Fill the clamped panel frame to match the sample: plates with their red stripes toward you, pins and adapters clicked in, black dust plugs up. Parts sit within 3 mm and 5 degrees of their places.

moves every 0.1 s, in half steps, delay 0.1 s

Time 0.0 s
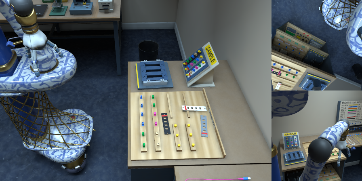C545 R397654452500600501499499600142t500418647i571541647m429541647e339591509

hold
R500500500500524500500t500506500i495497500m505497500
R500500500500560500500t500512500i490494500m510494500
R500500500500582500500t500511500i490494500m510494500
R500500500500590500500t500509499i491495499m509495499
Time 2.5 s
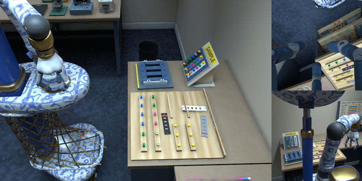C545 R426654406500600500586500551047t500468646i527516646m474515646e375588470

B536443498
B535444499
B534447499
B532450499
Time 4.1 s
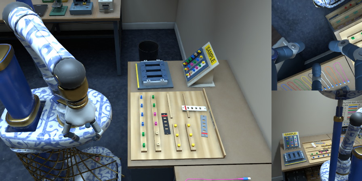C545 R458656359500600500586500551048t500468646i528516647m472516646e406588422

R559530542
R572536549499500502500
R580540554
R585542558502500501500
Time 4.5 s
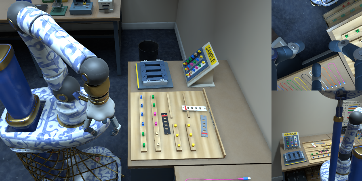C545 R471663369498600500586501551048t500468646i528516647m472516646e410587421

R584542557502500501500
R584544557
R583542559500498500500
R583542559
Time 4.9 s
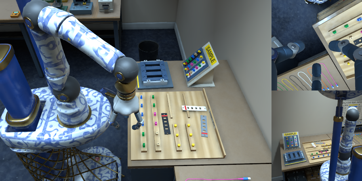C545 R490672382497600500586503551048t500468646i528516647m472516646e422586421

R585542560500500500500
R585542558
R585542558
R585542558502500501500
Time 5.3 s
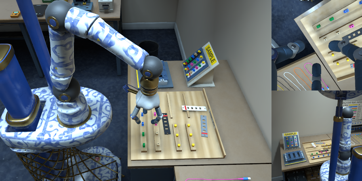C545 R510683397495600500586504551048t500468646i528516647m472516646e443588422

R585542558
R585544558
R584544557501498498500
R585542558500498500500
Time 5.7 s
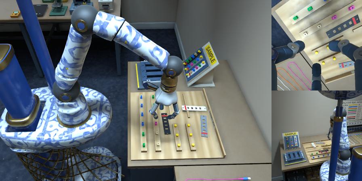C545 R526691408493600500586506551048t500468646i528516647m472516646e457593425

R585542558
R585542558500500500500
R584542557
R585544558
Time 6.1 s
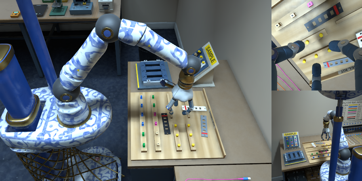C545 R545701421491600500586508551048t500468646i528516647m472516646e475603430

R584542557501500498500
R582540557500500500500
R579540554
R571536546
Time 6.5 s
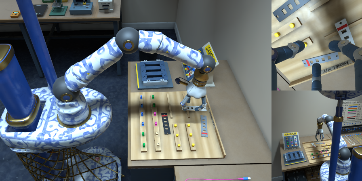C545 R565711435490599499585509551048t500468646i528516647m472516646e494624436

R562530541501500498500
R552524533
R542522526500498500500
R524518515
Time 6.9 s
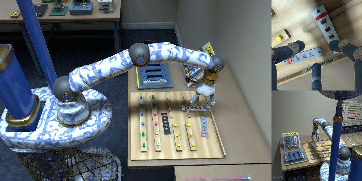C545 R576717443489599499585510551048t500468646i528516647m472516646e503642437

R513516507501500498500
R504508501
R502502501
hold
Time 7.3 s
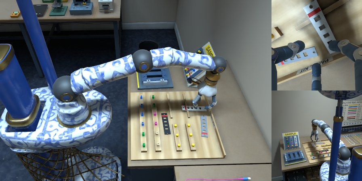C545 R578719444490599499585509551048t500468646i528516647m472516646e504646438

hold
hold
hold
R501498498
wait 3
R492502512
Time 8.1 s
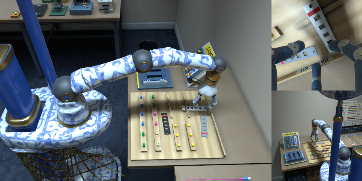C545 R578719444490600499585509551048t500468646i528516647m472516646e504646437

R486508522
R486526521
R493544513500502500500
R497548508
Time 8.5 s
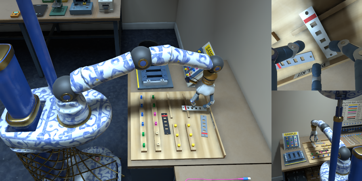C545 R576722447490600499585509551048t500468646i528516647m472516646e503643440

R497542503
R500530500
R500520500
R500510500
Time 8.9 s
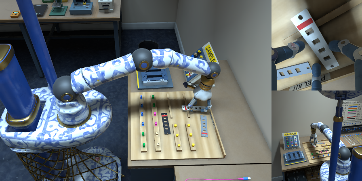C545 R575731448490599499586509551048t500468646i528516647m472516646e504647440

hold
hold
Rt500502500i498499500m502499500
Rt500508500i493496500m507496500
R500498500t500511500i490494500m510495500
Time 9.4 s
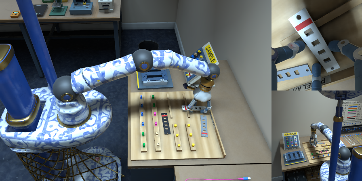C545 R575733448490600499586509551043t500471646i526515647m474515646e504647440

Rt500506500i495497500m505498500
Rt500501499i496498498m503499499
Rt500501498i494496496m504498497
hold
Rt500505499i492495498m507497498
hold
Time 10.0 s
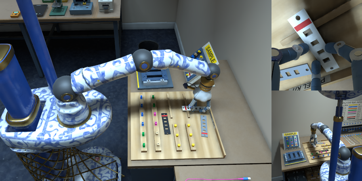C545 R575732448490600500586509551031t500476645i521512645m479510645e504647440

hold
Ri493496498
hold
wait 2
R498500499
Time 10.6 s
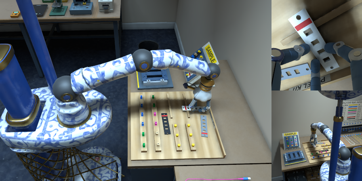C545 R575732448490600500586509551028t500478646i521512646m481508645e504647440

R498494499
R500480500t500502499i494496498m503501499
R499464504
R488452515m503501499e482464515
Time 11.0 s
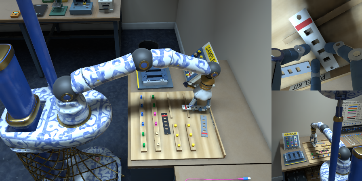C545 R575728448490600500586509551027t500479645i521512647m482508645e503645440

R475446529501500498500
R456456552501498496500
R441472570i493496497m504501499
R434486578499500497500
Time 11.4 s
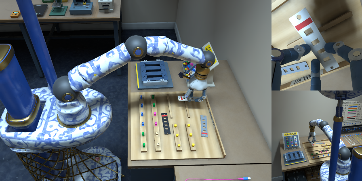C545 R568719457492600500585506552027t500479645i521512647m482508645e497634445

R433494580499498497500
R433498582501498498500
R431498581501498496500
R431498581
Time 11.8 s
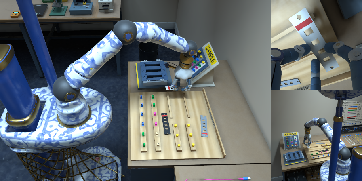C545 R551718477496600500585504552027t500479645i521512647m482508645e484620456

R433500582501500498500
R436502579501500498500
R438500573499498497500
R445500565499498497500
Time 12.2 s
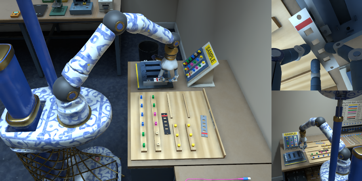C545 R538718492498600500585502553027t500479645i521512647m482508645e477616462

R455500556501498498500
R462502546
R470504536503500499500e477498522
R482508521e486500516
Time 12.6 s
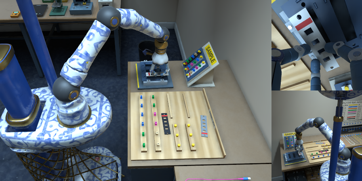C545 R529719504499600500584501554027t500479645i521512647m482508645e470614467

R490512509e497504508
Re501504503
R500502500
R500500500
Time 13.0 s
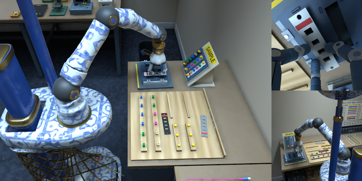C545 R527721506500600500584500554027t500479645i521512647m482508645e469615470

hold
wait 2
R497508497498500499500
R496516494
R497516497
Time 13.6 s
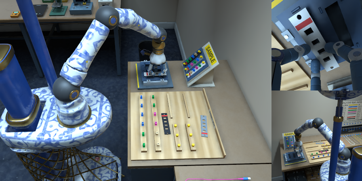C545 R526722506500600500584500554027t500479645i521512647m482508645e469615470

R498514499
R500508500
hold
hold
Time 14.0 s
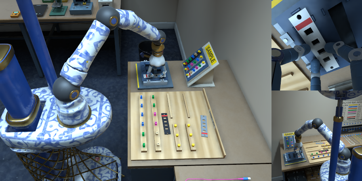C545 R526724505500600500584500554027t500479645i521512647m482507645e469616470

Rt500501500i494497498m503501500
Rt500497501i499499499m498504501
Rt500492501i504503500m493507501
Rt500491501i506504500m492508501
Ri507504501m493506501
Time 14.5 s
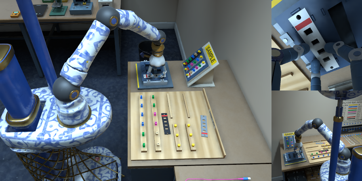C545 R526725506500600500584500554031t500476646i521512646m480510646e469616470

hold
Rt500499500i501501500m498501500
hold
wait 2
R500484500t500505500i495497500m504497500
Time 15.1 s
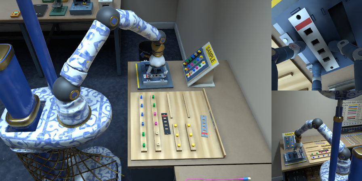C545 R526725505500600500584500554046t500469646i527516647m473516646e469616471

R502468494t500511500i490494500m509495500
R516472474500506500500t500512500i490494500m510494500
R531486449500514500500t500512500i489494500m510494500
R544494431500518500500t500505500i495497500m509495500
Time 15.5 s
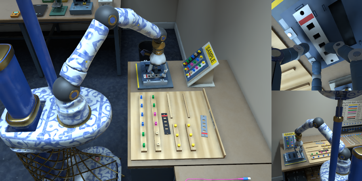C545 R528720503500600500585500552029t500479647i519511647m480512646e469614468

R552498419500520500500t500505500i495497500m504498500
R556500414500522500500t500501500i498499500m501500500
R554500413500522500500t500506497i492495496m506497496
R554498413500522500500t500501500i498499500m502499500
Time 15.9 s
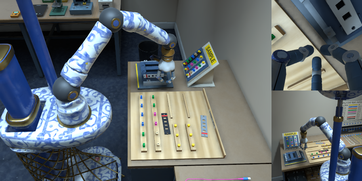C545 R539719486500600500592500538014t500486647i513508647m487508647e474614462

R556498414500522500500t500504499i495497498m505497498
R554500413500522500500t500507497i491495495m509495496
R554500413500522500500t500499501i502501501m499500501
R556500414499522497500
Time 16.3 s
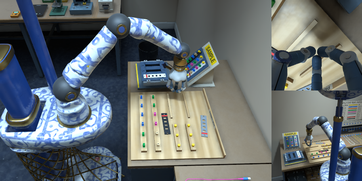C545 R551719467499600500598501522002t500491645i507504644m492505644e482616454

R556500414499522497500
R554500413500522500500
R554498413500524500500
R552500419501522498500
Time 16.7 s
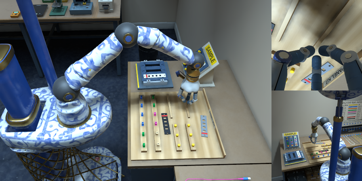C545 R565719446499600500600501503009t500487647i511506647m489506646e492624444

R548502426499520497500
R541504432498516499500
R536506441501514498500
R529508453501512498500
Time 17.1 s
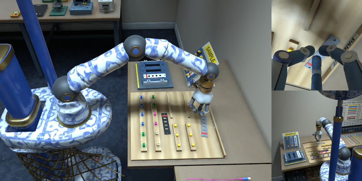C545 R574720431499600500599501490009t500487647i511506647m489506646e498631438

R523512466499510497500
R514516479498506499500
R505516491500504500500
R501510498
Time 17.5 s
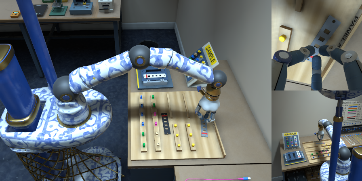C545 R579722423500600500598500482009t500487647i511506647m489506646e501638433

hold
hold
hold
R501514503
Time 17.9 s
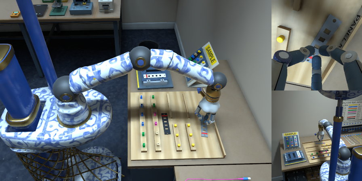C545 R579724423500600500598500482009t500487647i511506647m489506646e502638433

R501528503
R500536500
R500536500
R500530500
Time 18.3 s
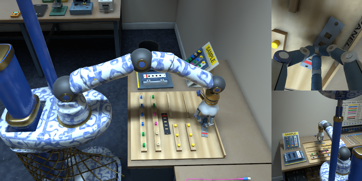C545 R579730423500600500598500482009t500487647i511506647m489506646e503641433

R498522499
R494510498
R488502498
R485502499
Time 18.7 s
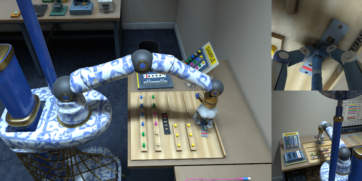C545 R579734423500600500598500482009t500487647i510507646m490507646e503642433

R487500500
R492498499i502499500e497494509
R496492499m498500501
R500482500m499500501
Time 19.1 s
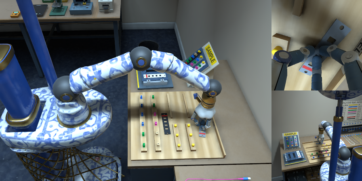C545 R576733423500600500598500482010t500487647i511507646m489506646e502640434

R500476500
R500484500i499500500
hold
hold
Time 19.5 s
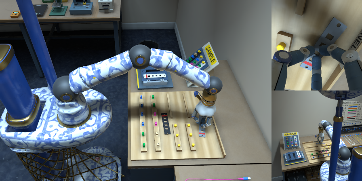C545 R576730423500600500598500482010t500487647i511507646m488506647e501638434

hold
R500492500t500494500i505503500m496503499
R500484500t500489500i510505500m491506499
R503482499t500484500i514508500m487508500
R505486498t500486500i513507500m487507500
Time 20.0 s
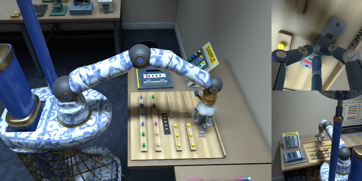C545 R577728423500600500598500482024t500480647i517510646m483510646e501637434

R510494497500502500500
R516504497
R516510497500502500500
R511514500500502500500
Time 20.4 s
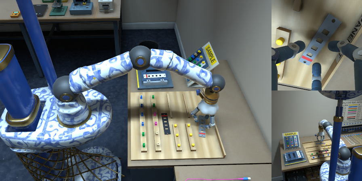C545 R579727422500600500598500480047t500468647i527515646m473515646e503641433

R506518500500502500500
R503520499500502500500
R501518498
R500514500
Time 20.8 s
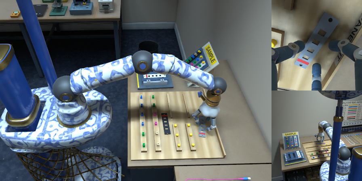C545 R581731422500600500598500479048t500468647i528516646m473516646e504644432

R500512500
R500510500
hold
hold
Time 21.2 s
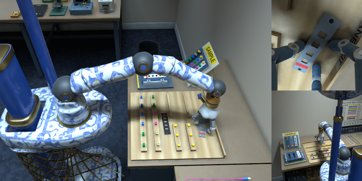C545 R581734422500600500598500479048t500468647i528516646m473516646e504645432

hold
R500500500t500506500i496498500m504498500
Rt500512500i491495500m509495500
Rt500512500i490495500m510495500
Rt500500499i499500499m501500499
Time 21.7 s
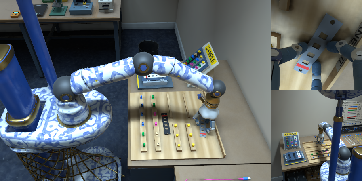C545 R581734422500600500598500479036t500475647i523513647m477513647e504645432

Rt500502497i498498497m502498497
Ri498497497m502497497
Rt500506498i495496498m505496498
hold
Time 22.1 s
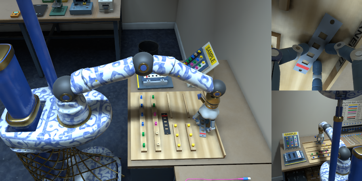C545 R581734422500600500598500479031t500477645i520512645m480513645e504645432

hold
hold
hold
R500498500
